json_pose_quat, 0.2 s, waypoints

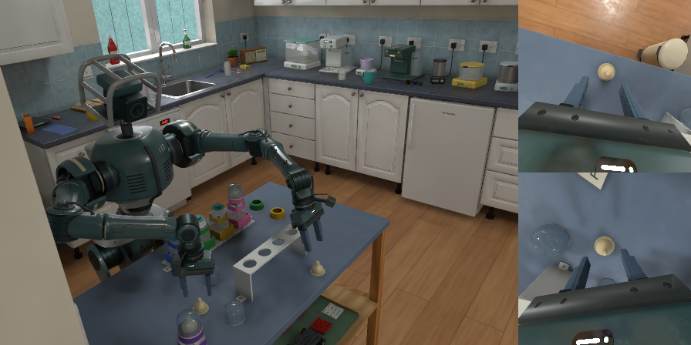R 508 -165 67, 0 1 -100, -75 -67 -1, 56. L 667 179 101, 24 1 -97, 4 -100 0, 56. Base. Camera 1288 -745 867, -61 67 -42, 76 65 -6
{"right": {"position": [0.508, -0.165, 0.067], "rotation": [0.005, -0.913, 0.408, 0.002], "gripper": 0.056}, "left": {"position": [0.667, 0.179, 0.101], "rotation": [0.004, -0.992, -0.019, -0.123], "gripper": 0.056}, "base": [0.000, 0.000, 0.000]}

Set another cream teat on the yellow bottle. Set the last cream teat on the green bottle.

{"right": {"position": [0.508, -0.166, 0.067], "rotation": [0.002, -0.911, 0.412, 0.003]}, "left": {"position": [0.681, 0.173, 0.074], "rotation": [0.003, -0.990, -0.019, -0.143]}}
